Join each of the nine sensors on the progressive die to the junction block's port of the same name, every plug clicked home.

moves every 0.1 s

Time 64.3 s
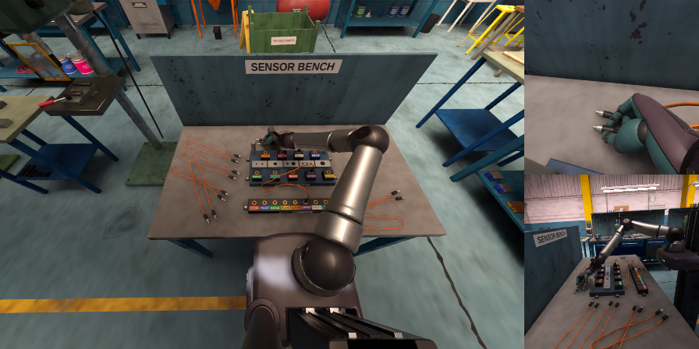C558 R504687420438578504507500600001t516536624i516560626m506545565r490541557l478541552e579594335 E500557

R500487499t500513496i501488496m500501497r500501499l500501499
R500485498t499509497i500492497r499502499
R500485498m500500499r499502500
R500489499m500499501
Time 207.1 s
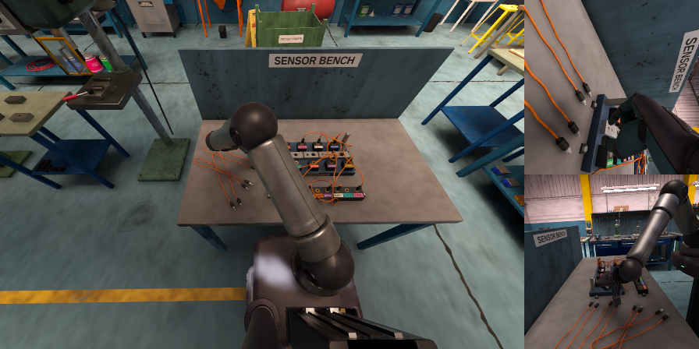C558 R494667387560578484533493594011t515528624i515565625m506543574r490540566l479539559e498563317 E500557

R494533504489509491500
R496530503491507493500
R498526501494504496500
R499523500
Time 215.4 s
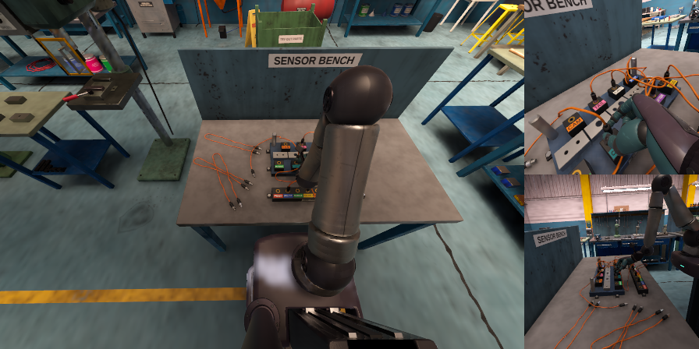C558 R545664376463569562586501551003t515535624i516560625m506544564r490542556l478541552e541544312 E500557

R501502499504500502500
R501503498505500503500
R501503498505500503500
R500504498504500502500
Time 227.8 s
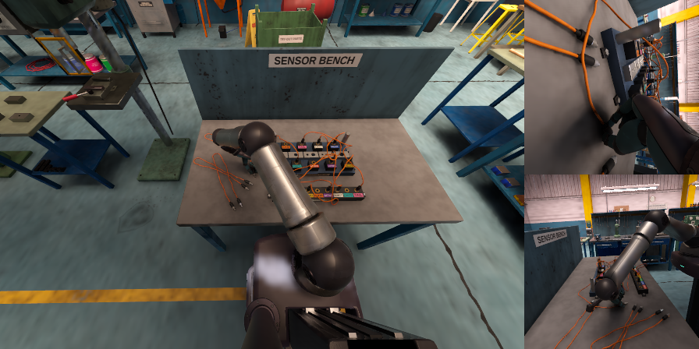C558 R491686372517583448595499530003t515534625i515561627m506543574r490541566l478539560e499588332 E500557

Rt501510496i502488495m500500497r500500497l501500498
Rt502515494i503483493
Ri503484494m500500497r500500497l501501497
Rt502516495m500500497r500500497
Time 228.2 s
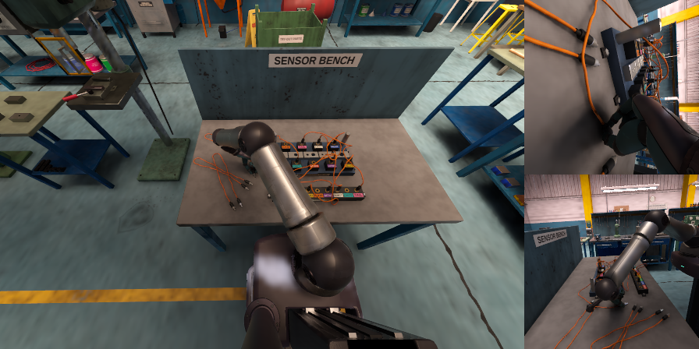C558 R491686372517583447595499530002t515535624i516559626m506544571r490541563l479540557e499588332 E500557

Ri503484494m500500497l501500497
Rm500500497r500500497l500500498
hold
Rm500500497r500501497l500500498
hold
R500499498m500500497r500501497l500501498
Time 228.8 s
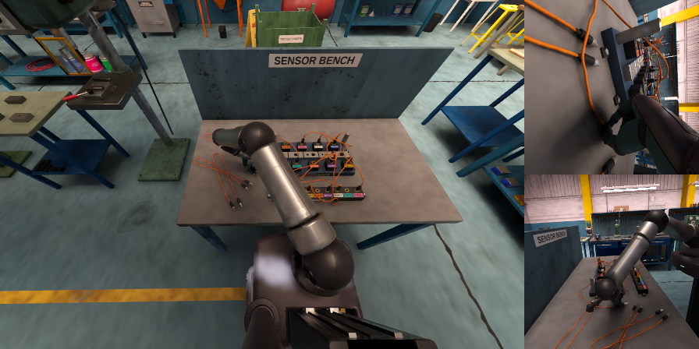C558 R491686372517583447595499530002t515535624i516559626m506544566r490541558l479540553e499588332 E500557

R500496498
R500492498m500500497r500501498l500501499
R501487499t502513496i502486495m500501498r500501499l500501499
R502485499t501508498i501491497m500501498l500501499
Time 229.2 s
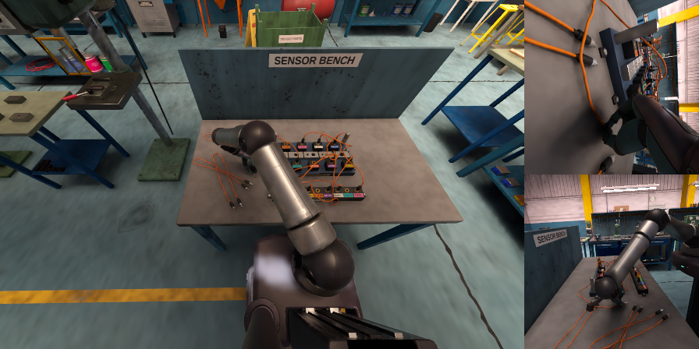C558 R491685371517583447595500530002t515535624i516559626m506544564r490542557l478541552e499586331 E500557

R501485500t501507498i501493498m500501500
R501489499
R501493499m500500501r500500501l501500501
hold
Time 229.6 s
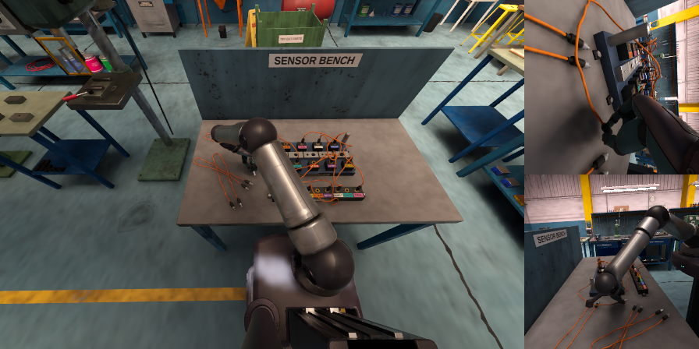C558 R491681372517583447595500530003t515534624i516559626m506545563r490542556l478542551e500584331 E500557

hold
hold
R501488499
R501475499501501501500
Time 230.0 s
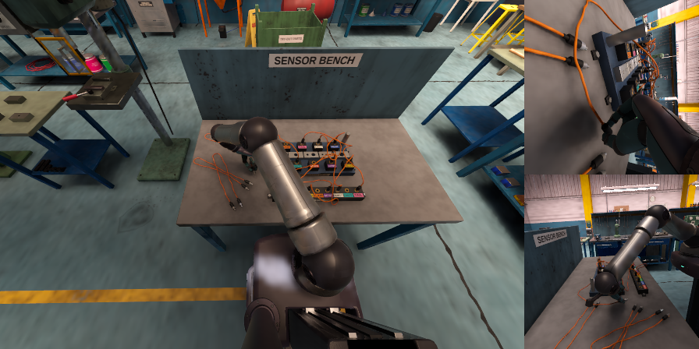C558 R491679371517583447595500530003t515534624i516559626m506545564r490542557l479542552e500583330 E500557

R501457499504501502500
R501445498507500502500e509457482
R502436497509500503500e510450476
R501433497510500503500
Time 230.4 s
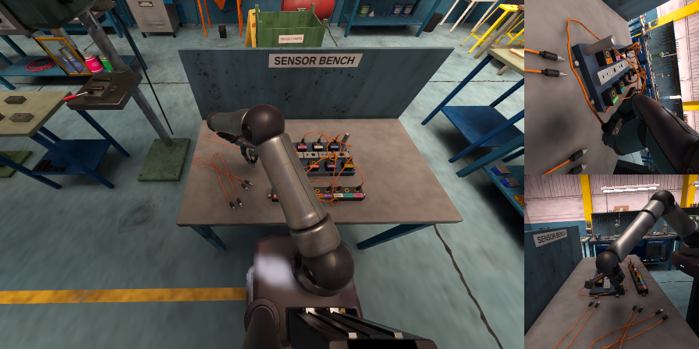C558 R491664371514587453596500529003t516534624i516559626m506545564r490542557l479542552e503570325 E500557

R502433497511500503500
R502435498510500503500
R502444498509500503500
R502455498507500502500
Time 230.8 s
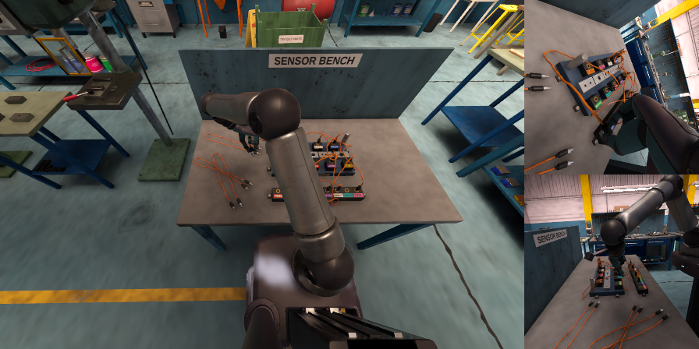C558 R491641372511593465596500529003t516534624i516559626m506545564r490542557l479542552e509555316 E500557

R501472498
hold
hold
hold
hold
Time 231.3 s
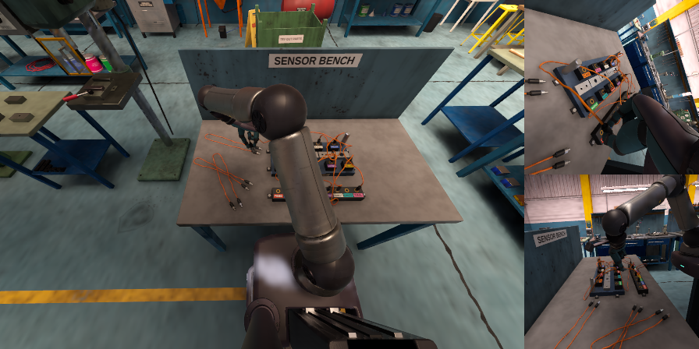C558 R491636372510594467596500529003t516534624i516559626m506545564r490542557l479542552e510552313 E500557

B496500500
B483499500
B469498500
B461498500
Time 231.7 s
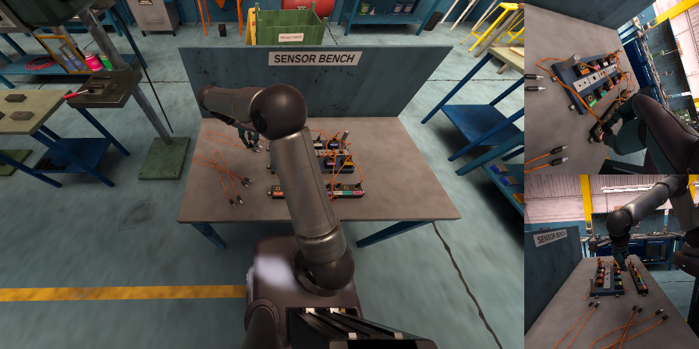C558 R491636371510594466596500529003t516534624i516559626m506545564r490542557l479542552e511552309 E500557

B466499500
B482499500
hold
hold
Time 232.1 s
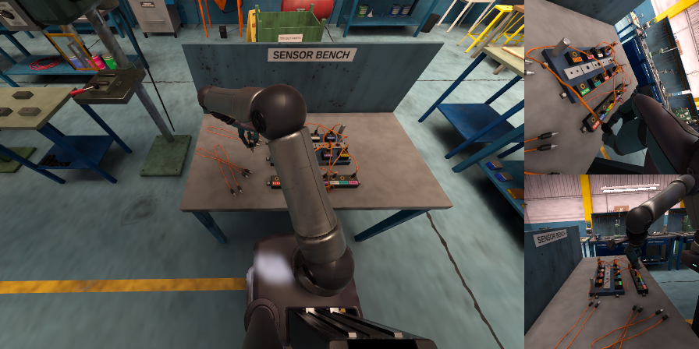C558 R491635372510594467596500529003t516534624i516559626m506545564r490542557l479542552e510552315 E500557

hold
hold
hold
hold
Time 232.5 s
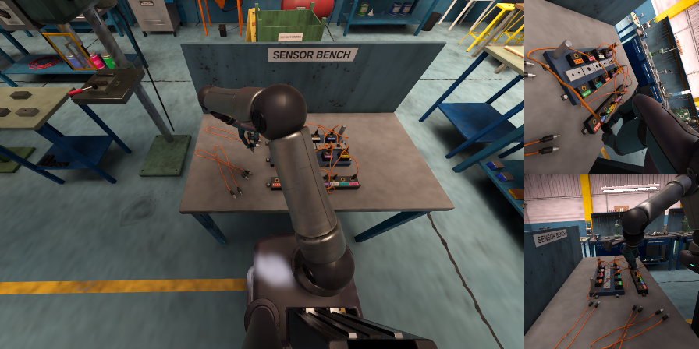C558 R491636371510594467596500529003t516534624i516559626m506545564r490542557l479542552e510552313 E500557

hold
hold
R509493498503501499500
R518488497507501498500
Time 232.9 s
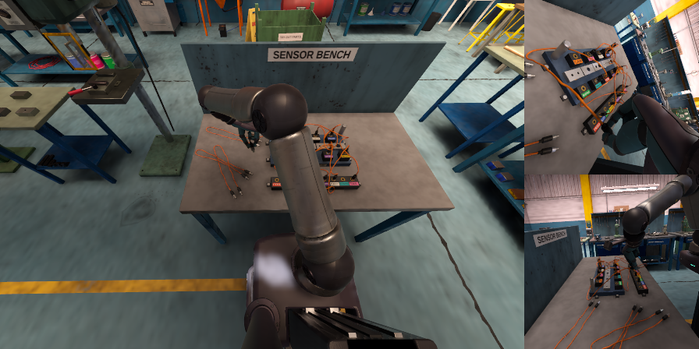C558 R492635371511594468596499529003t516534624i516559626m506545564r490542557l479542552e510552313 E500557

R533487497512502496500t502508498i500493498m500500501
R545490498516502494500
R556494499518502493500
R562496499520501493500
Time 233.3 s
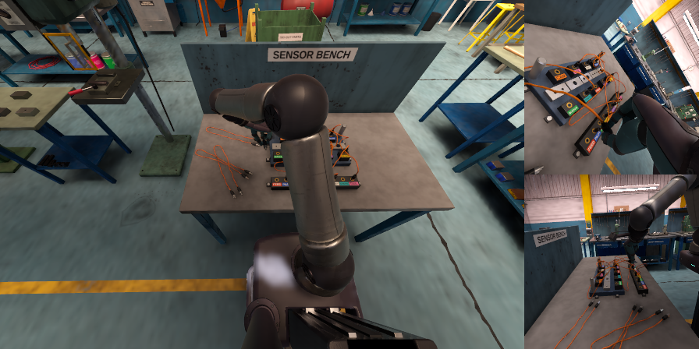C558 R507632372517597485596488526003t517535624i516560626m506545564r490542557l479542552e516544306 E500557

R566498499520501493500
R568499499520500494500t500509497i501490497
R568499499520500495500t500510497i502489496m500500499r500501499l500500499e515483475
R568499499520500495500t500512496i502487495
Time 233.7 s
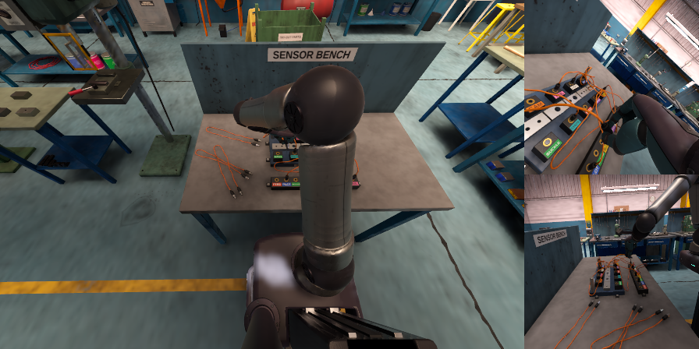C558 R530632373523597508595476521002t517535624i516559626m506545564r490543557l478542552e522537297 E500557

R568499497519499497500t500513496i502486495
R568500494518499498500t501515495i503485495m500500499
R568500488518499499500t501516495
R567500482518499501500
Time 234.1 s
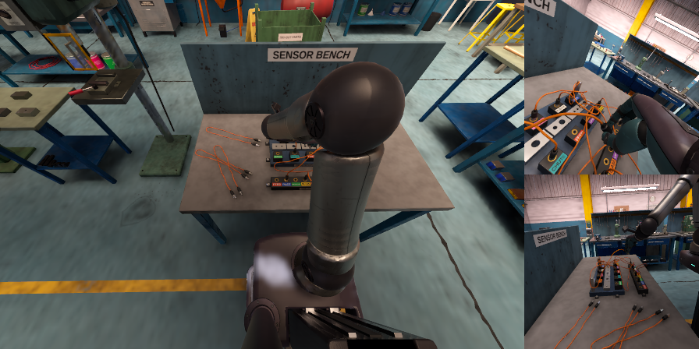C558 R552632372525592529594469516002t516535624i517559626m506545563r490543556l478542551e528533290 E500557

R565499475518498503500i502485494
R563500470518498504500
R561501465517499506500
R559503463517499507500t501513495i501487495r499500499
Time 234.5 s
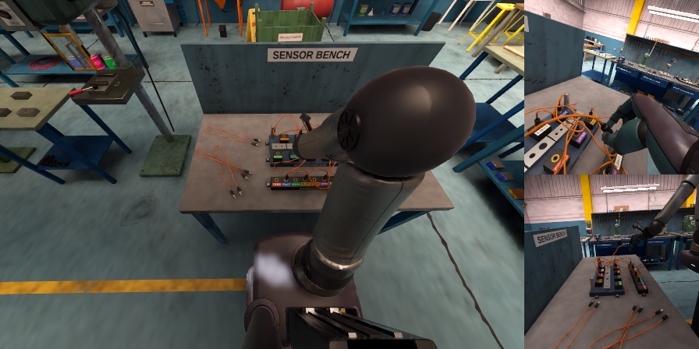C558 R573632364520586548595471512002t516535624i516559625m507545563r490543556l478542551e534529280 E500557

R555508463516499508500t500509497i500492497
R550514465515500509500t500507498i500493498
R544524469515500509500i501493498m500500501r500500501
R538534474515501510500t501509498e522509537
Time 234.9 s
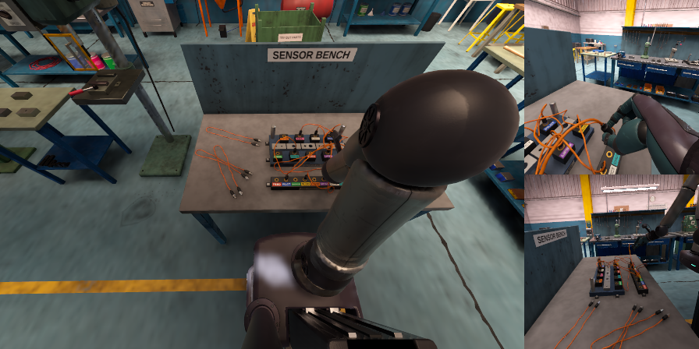C558 R590637353512577562597479507003t515534624i516559625m507545563r490543556l478542551e539528277 E500557

R532545478515501512500t501508498i501493498l500500501e534519558
R525555483516501514500e549532575
R518561488517501515500e560547583
R513562495518501515500
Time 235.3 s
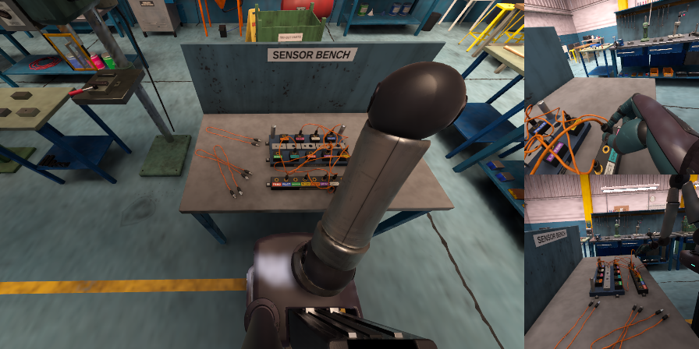C558 R598652348504568573599490504003t515534625i516559626m507545564r490543557l478542552e552537299 E500557

R510556502516502513500
R507545510511502509500
R504532515506501505500
R501519517
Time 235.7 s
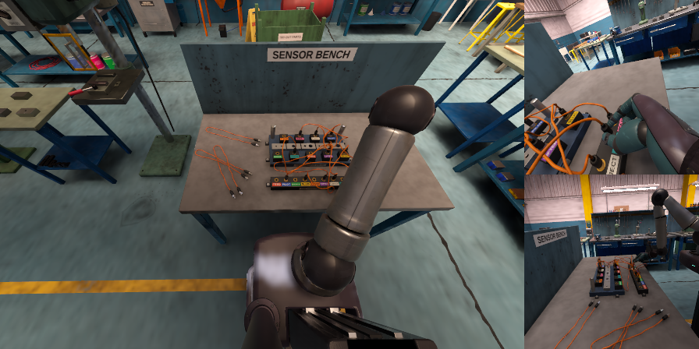C558 R600669352498556583600502501003t515534625i516559626m507545564r490543557l478542552e568555318 E500557

R500510515
hold
R500501504
hold
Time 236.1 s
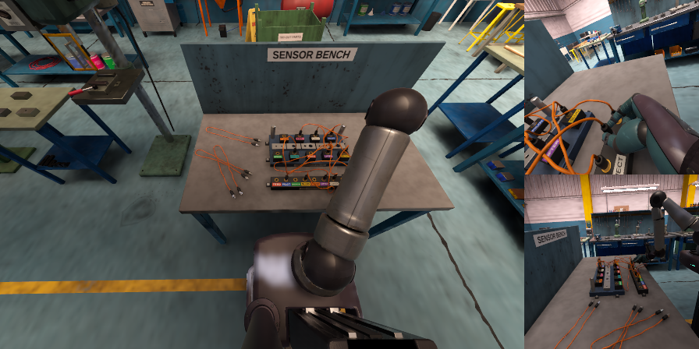C558 R600671355498556583600502501003t515534625i516559626m507545564r490543557l478542552e569558320 E500557

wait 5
R499499500
hold
hold
hold
R500501499502500501500
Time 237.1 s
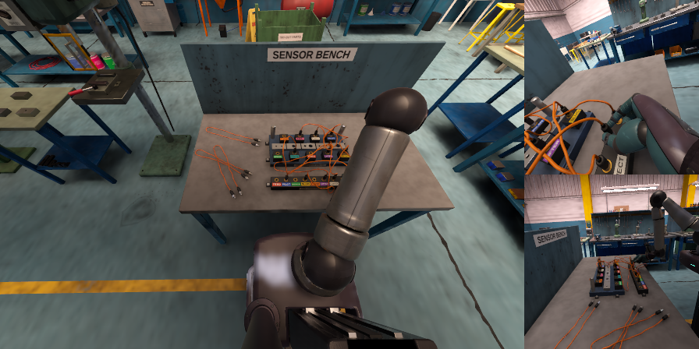C558 R600671355498556583600502501003t515534625i516559626m507545564r490543557l478542552e568558320 E500557

R500503499504500502500
R500505499506500503500
R501505499506500503500
R501505499
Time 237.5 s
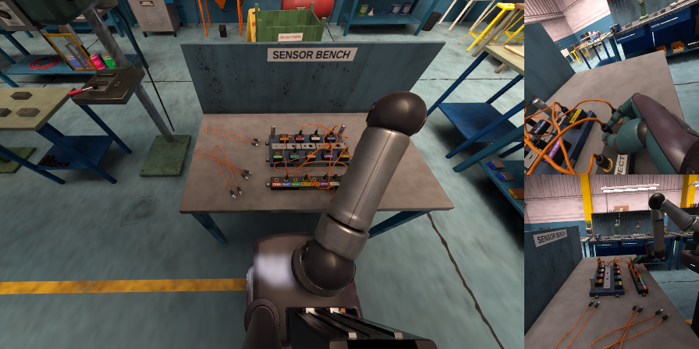C558 R600672355496552585600505501003t515534625i516559626m507545564r490543557l478542552e571561321 E500557

R500504499
R499504499
R499504499
R500504499500500499500
